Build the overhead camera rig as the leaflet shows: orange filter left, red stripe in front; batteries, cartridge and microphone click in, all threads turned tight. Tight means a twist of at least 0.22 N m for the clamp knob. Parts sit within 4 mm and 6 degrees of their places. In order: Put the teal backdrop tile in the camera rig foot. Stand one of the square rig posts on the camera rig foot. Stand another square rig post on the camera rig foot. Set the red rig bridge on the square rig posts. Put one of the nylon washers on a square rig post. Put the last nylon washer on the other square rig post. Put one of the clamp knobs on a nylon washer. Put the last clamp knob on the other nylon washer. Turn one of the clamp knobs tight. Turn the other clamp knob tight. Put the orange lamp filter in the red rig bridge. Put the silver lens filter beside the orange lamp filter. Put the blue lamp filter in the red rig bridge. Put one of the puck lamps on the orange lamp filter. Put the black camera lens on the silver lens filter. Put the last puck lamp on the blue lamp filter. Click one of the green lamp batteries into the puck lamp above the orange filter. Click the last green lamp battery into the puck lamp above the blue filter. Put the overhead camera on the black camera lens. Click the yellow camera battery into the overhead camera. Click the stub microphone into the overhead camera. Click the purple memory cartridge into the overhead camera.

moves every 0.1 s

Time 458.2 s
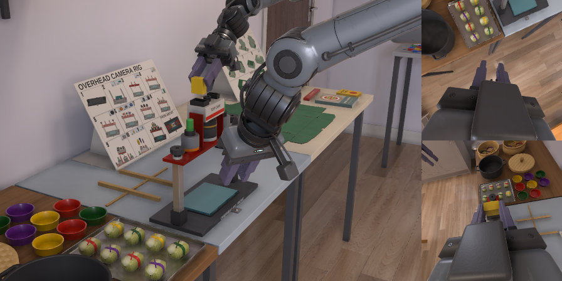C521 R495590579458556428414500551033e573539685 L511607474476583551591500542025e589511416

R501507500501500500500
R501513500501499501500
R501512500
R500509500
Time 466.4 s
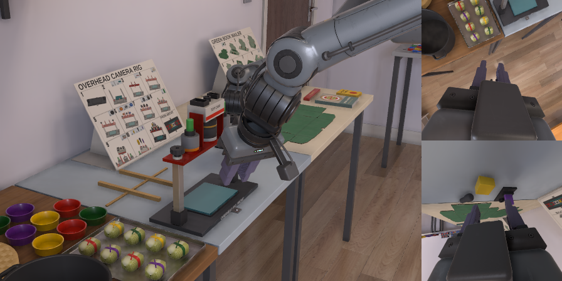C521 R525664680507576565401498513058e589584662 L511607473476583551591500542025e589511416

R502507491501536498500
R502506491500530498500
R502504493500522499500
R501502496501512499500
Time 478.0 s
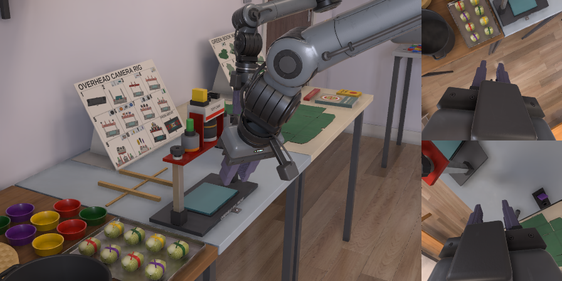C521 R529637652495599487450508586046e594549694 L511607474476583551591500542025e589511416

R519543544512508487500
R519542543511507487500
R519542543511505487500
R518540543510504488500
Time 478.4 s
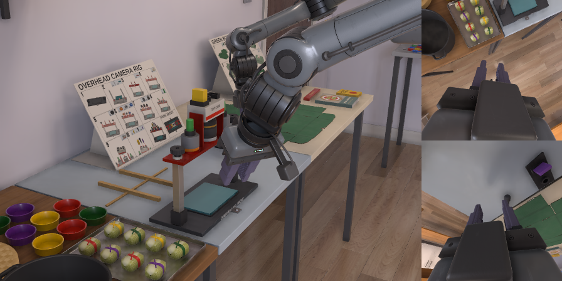C521 R537656671515599503459503591046e590554689 L511607473476583551591500542025e589511416

R517537540509504488500
R514530533507503490500
R510521523505501493500
R505510513503500497500
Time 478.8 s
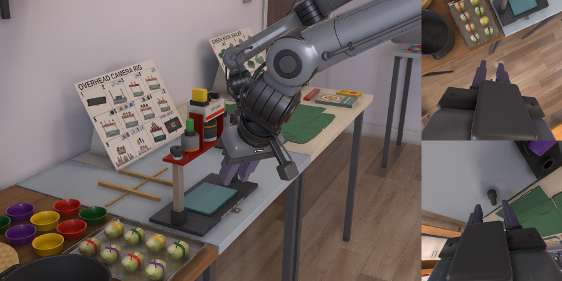C521 R544668684528595511463501593046e583560682 L511607473476583551591500542025e589511416

R501503504
hold
R500500499
R500501499
R501509500
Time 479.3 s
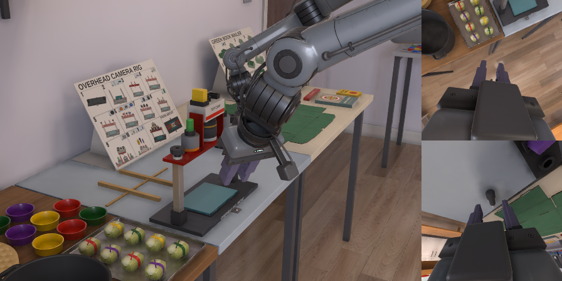C521 R544668684528595511463500593046e583560682 L511607473476583551591500542025e589511416

R501518501
R501520500
R500517500
R500510501
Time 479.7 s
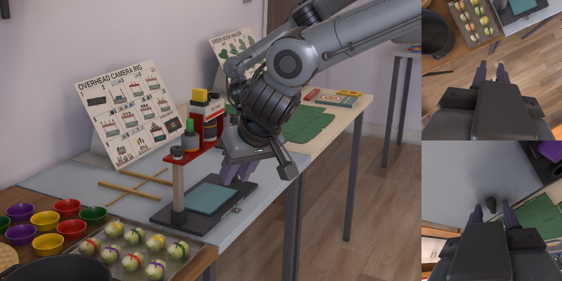C521 R544676684528595511463500593046e581564678 L511607473476583551591500542025e589511416

hold
hold
R500500500500501499464
hold
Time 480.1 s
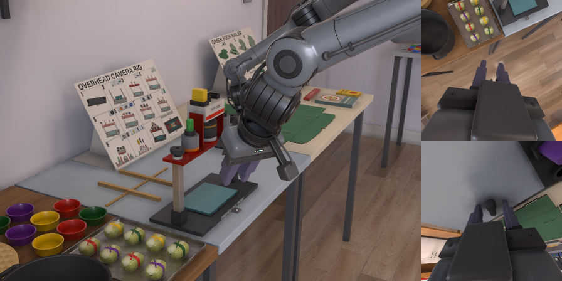C521 R544677685529595511463500593046e580565677 L511607474476583551591500542025e589511416

R499500499500500500500
hold
hold
hold
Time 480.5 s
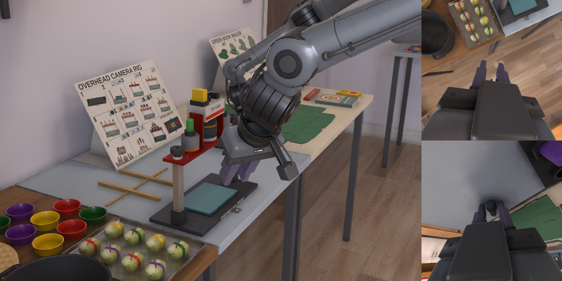C521 R544677685529595511463500593030e580565677 L511607473476583551591500542025e589511416

hold
hold
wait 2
R499487498
R496474494500501502500
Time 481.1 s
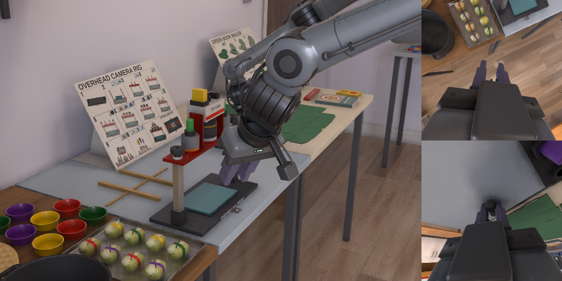C521 R544675684529595511463500593020e581564678 L511607473476583551591500542025e589511416

R488465483499504505500e509482519
R480460469497506509500e507478519
R474457461496508514500e510477521
R472455459495509517500e515480520
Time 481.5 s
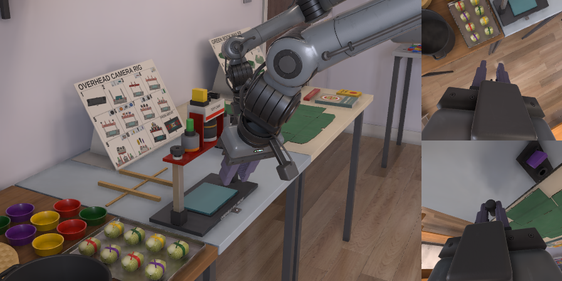C521 R535658672515599507471498596020e586555687 L511607473476583551591500542025e589511416

R471453460495509520500
R469453460496509522500
R469453460496510524500
R469452460497510525500
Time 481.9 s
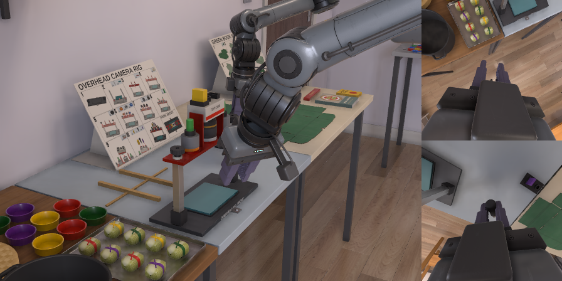C521 R522636655482598501487496599020e593549693 L511607473476583551591500542025e589511416

R469452461498510526500
R469452460499510526500
R471452459500510526500
R471452458501509527500
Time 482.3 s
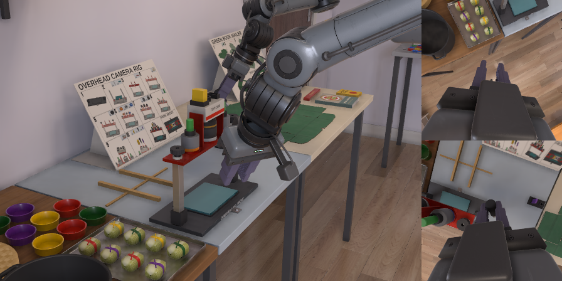C521 R508615637446584507504495600020e592550692 L511607474476583551591500542025e589510416

R473452457502508527500
R476454454502507526500
R479457449502506525500
R485461446502503523500
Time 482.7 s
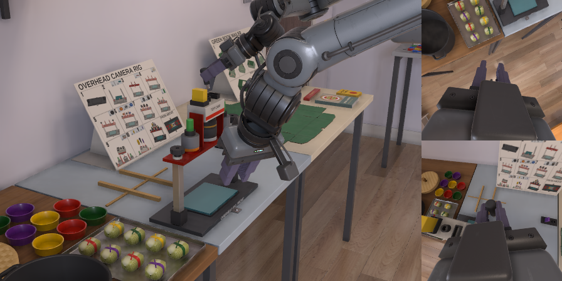C521 R498597620422560515516496599020e580554683 L511607473476583551591500542025e589511416

R494471442501497518500
R502483442499491513500e448454464
R510498451499489505500e464468470
R512506465499489499500e480478480
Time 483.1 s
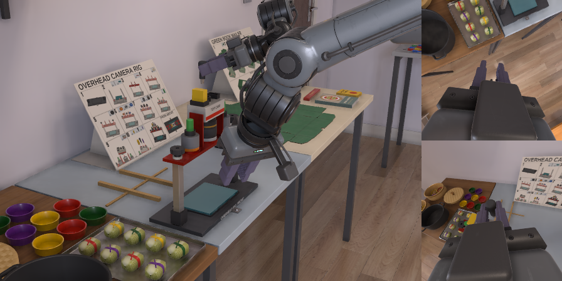C521 R496586592408539508508499600020e558536670 L511607473476583551591500542025e589511416

R509507482499493498500e490486490
R502502495e497495497
Re500500501
hold
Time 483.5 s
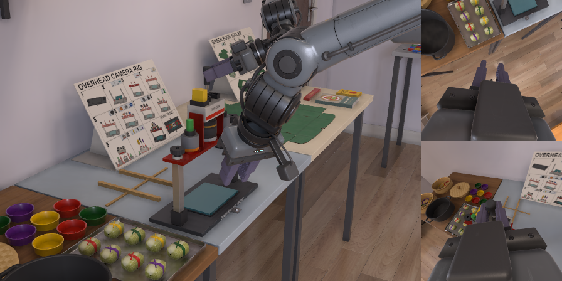C521 R499588588409540502502500600020e555533668 L511607473476583551591500542025e589511416

hold
hold
hold
R500507500
R501513500
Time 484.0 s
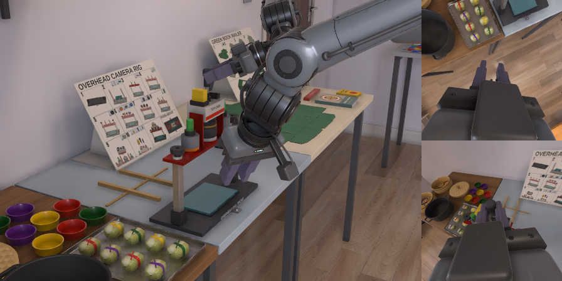C521 R499590588409540502502500600020e555531667 L511607473476583551591500542025e589511416

R501511499
R500508500
R500507501
R500506500
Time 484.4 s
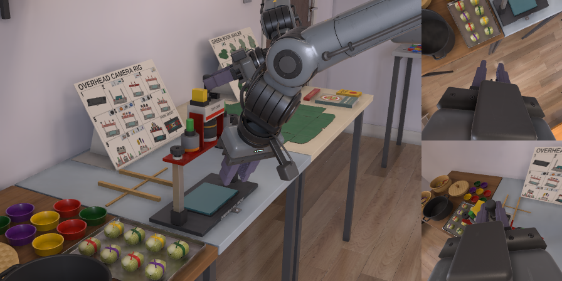C521 R499594588408540502502500600020e552528663 L511607473476583551591500542025e589511416

R500504500
hold
hold
R501503500
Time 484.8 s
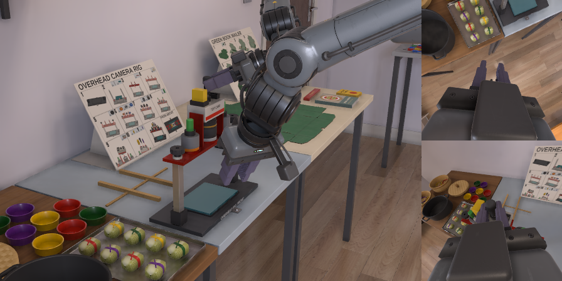C521 R499594588409540502502500600020e551527663 L511607473476583551591500542025e589511416

R502506501
R502507501
R503509501
hold
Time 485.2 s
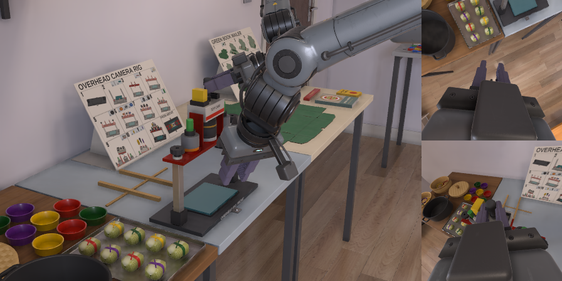C521 R499596588408538502502500600020e550524660 L511607473476583551591500542025e589511416

R503509501
hold
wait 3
R501505501
R499501500500499498510
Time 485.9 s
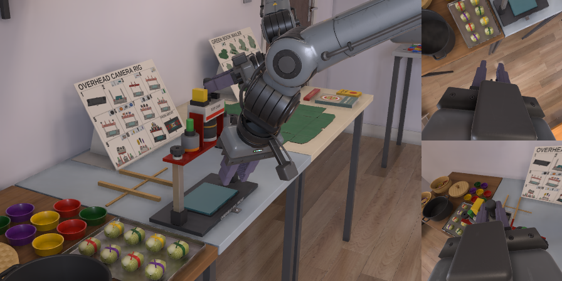C521 R499596588408539502502500600020e550525660 L511607473476583551591500542025e589511416

R499500500500500498509
hold
hold
hold
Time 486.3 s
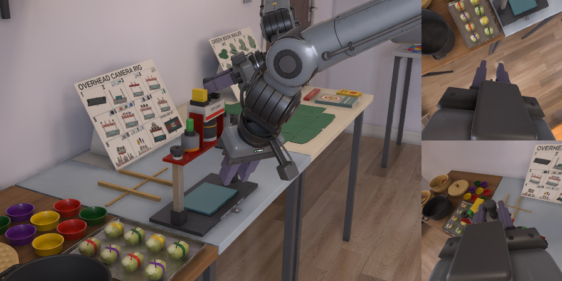C521 R499596588409540502502500600030e551526662 L511607473476583551591500542025e589511416

hold
R500498500
R500489500
R500480500
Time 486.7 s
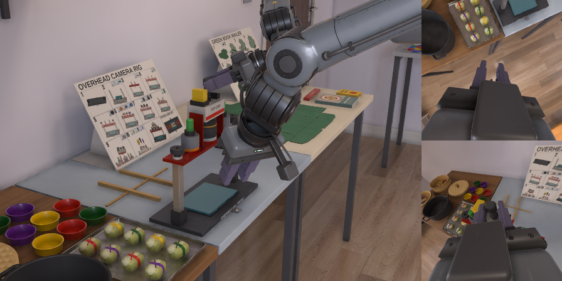C521 R499595588409540502502500600029e552528664 L511607473476583551591500542025e589511416

R501476500
R501476500500499499519
R504484500500494495500
R508493500500489490500e523524519
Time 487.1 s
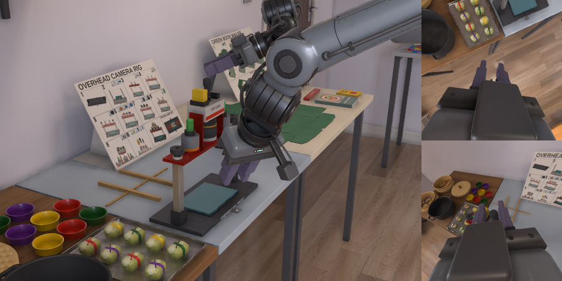C521 R500584588410544498498500600029e561540673 L511607473476583551591500542025e589511416

R511497503501484485500e523522517
R515500508502481481500e519505519
R517508522504480479500e523488528
R517518536506479478500
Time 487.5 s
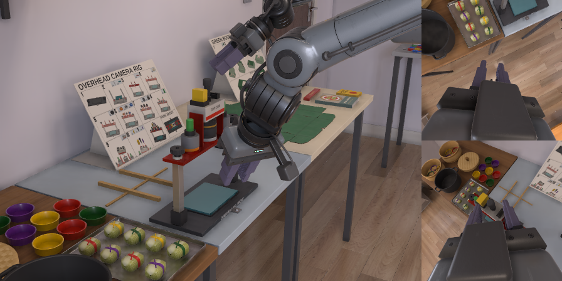C521 R506585592429567478471502596048e571543682 L511607473476583551591500542025e589511416

R515526545507481480500
R511532548506485485500
R506537549506488489500
R504539550506490491500
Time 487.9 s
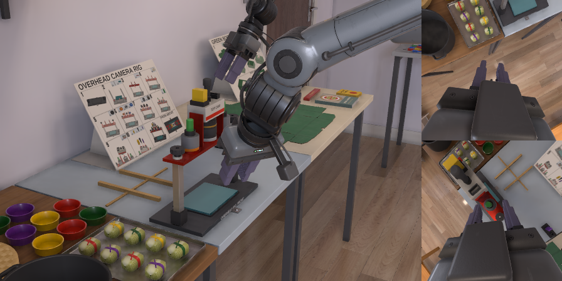C521 R511599613454584471450502586048e586539694 L511607473476583551591500542025e589511416

R503539550506491492500
R502539550506492493500e514498507
R501540549507492493500
R500539549507492494500
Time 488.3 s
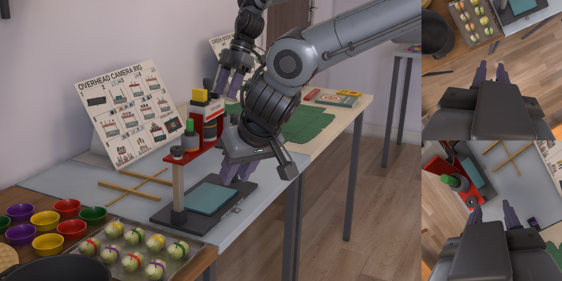C521 R513616635468591474439501579048e593539697 L511607473476583551591500542025e589511416

R501540549507491494500
R501540549508491493500
R500540548508491493500
R500540548508491494500
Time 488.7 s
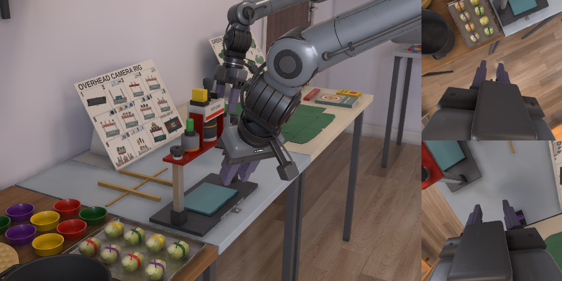C521 R513634657481596480428501570048e591542695 L511607473476583551591500542025e589511416

R500540549509491494500e483506489
R500540550509491494500e479507486
R499539549509490494500
R500539547510490494500
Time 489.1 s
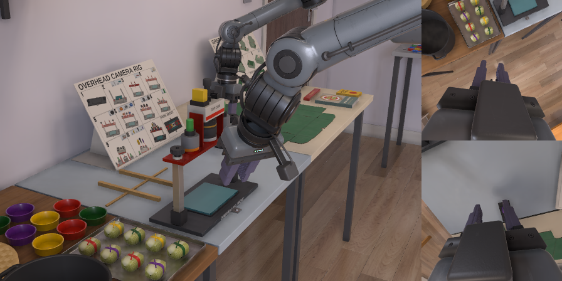C521 R514652679493599490419500558048e582546689 L511607474476583551591500542025e589511416

R500532540509492495500
R500524531507494496500e478509478
R500514518504497498500
R498504507502499500500
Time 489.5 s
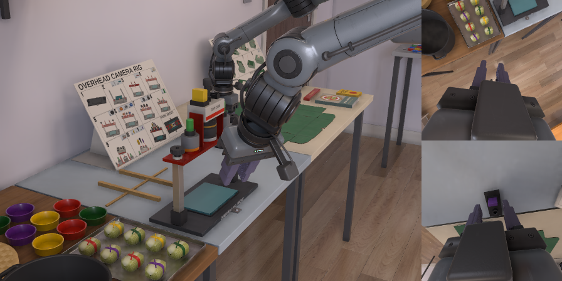C521 R514663693500600499414500550048e573550680 L511607473476583551591500542025e589511416

R500501501
R500500500
hold
R500507501
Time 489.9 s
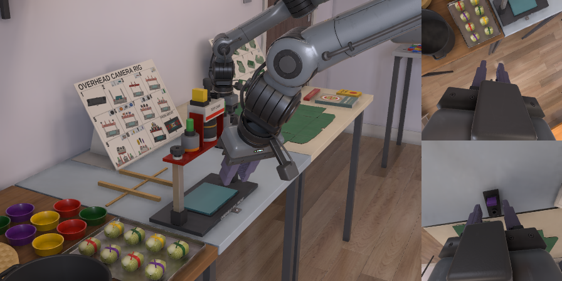C521 R514664693500600500413500550048e573551680 L511607473476583551591500542025e589511416

R500517502
R501521500
R500520499
R500513501
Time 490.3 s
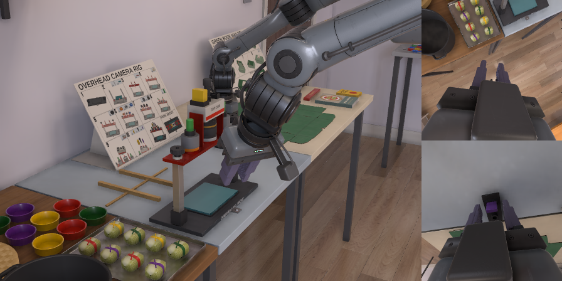C521 R514672693500600500414500550048e570556673 L511607473476583551591500542025e589511416

R500505500
hold
R500500501500500500464
R500500500
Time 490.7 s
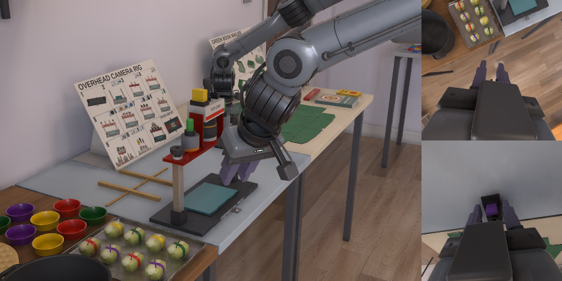C521 R514673694500600500413500550048e569557672 L511607473476583551591500542025e589511416

hold
hold
hold
hold
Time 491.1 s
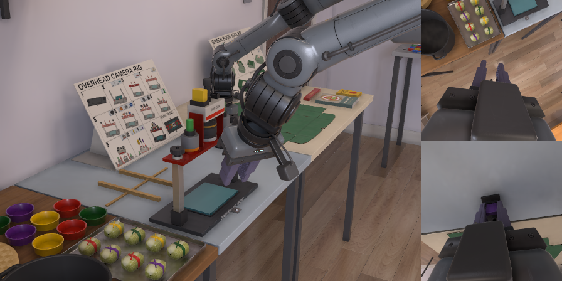C521 R514673693500600500413500550024e569557672 L511607473476583551591500542025e589511416

hold
hold
R499488500
R499476498
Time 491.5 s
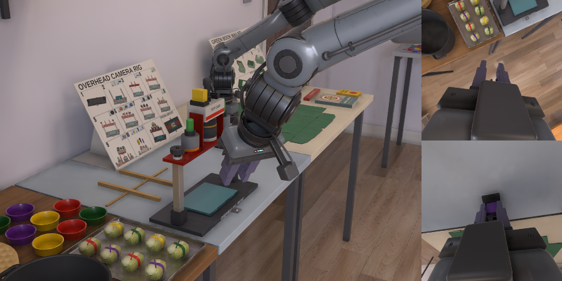C521 R514669693500600500413500550023e570556674 L511607473476583551591500542025e589511416

R498467490500500499500
R499464477501501498500
R498459466502501497500
R498456461502501497500
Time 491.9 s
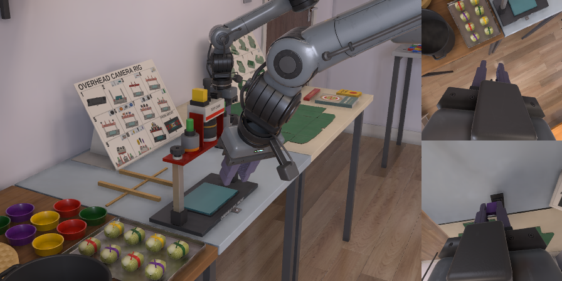C521 R513652682502600503414501551023e574546683 L511607473476583551591500542025e589511416

R498454459502501497500e496478505
R499454458502502497500e491479500
R498455457502502497500e485475495
R497456456503501497500e480466490
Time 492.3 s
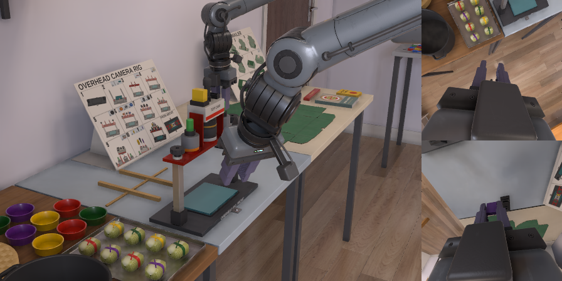C521 R512632663505600506415501553023e571536684 L511607473476583551591500542025e589511416

R498456456e476460486
R498457455502501498500e475456481
R498459454503501498500e474453474
R497460452503500499500e476451469
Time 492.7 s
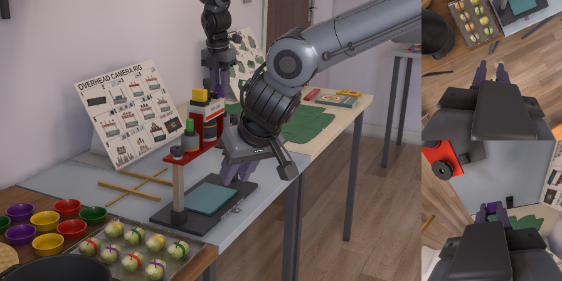C521 R511613643507599510416501554023e561517677 L511607474476583551591500542025e589511416

R496462451e479451464
R497465450501500500500e482457461
R496469447501499501500e485468462
R495474444499498503500e487477463
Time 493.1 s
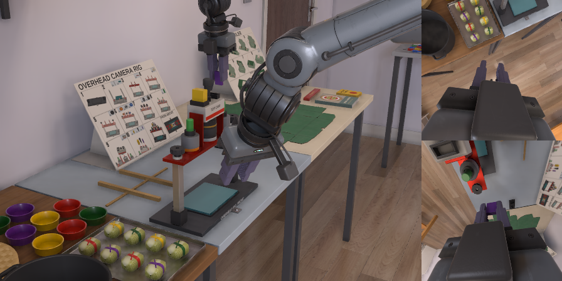C521 R508598620506599512415498553023e552499660 L511607473476583551591500542025e589511416

R493481442496498503500e490486469
R491487443493499504500e491495475
R492492452491499503500e494501485
R494495465492499502500
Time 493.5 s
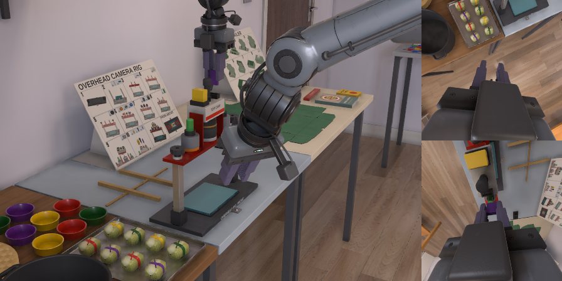C521 R505593598501600502414499551023e548495649 L511607473476583551591500542025e589511416

R496498482495500501500
hold
hold
hold
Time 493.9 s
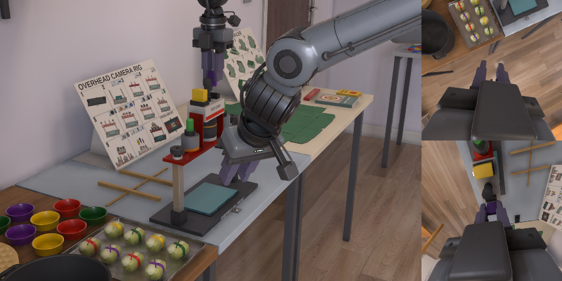C521 R504592595500600499414500551023e548496648 L511607473476583551591500542025e589511416

R500500500
hold
R501504500
R501511500500499500500
R501513499
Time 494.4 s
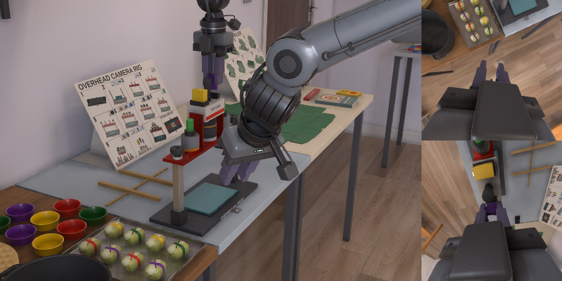C521 R504596595500600499414500551023e547497648 L511607473476583551591500542025e589511416

R501510499
R501508500
R500507501
R500505500
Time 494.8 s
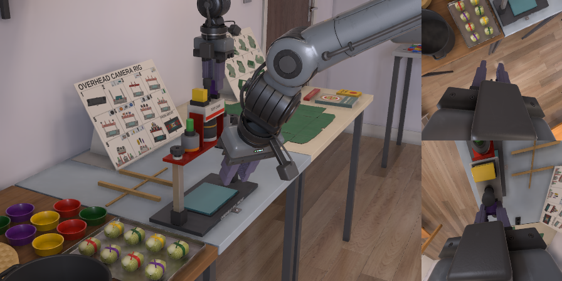C521 R504599595500600499414500551023e547500648 L511607473476583551591500542025e589511416

hold
hold
R501505500
R502508501
R503510501
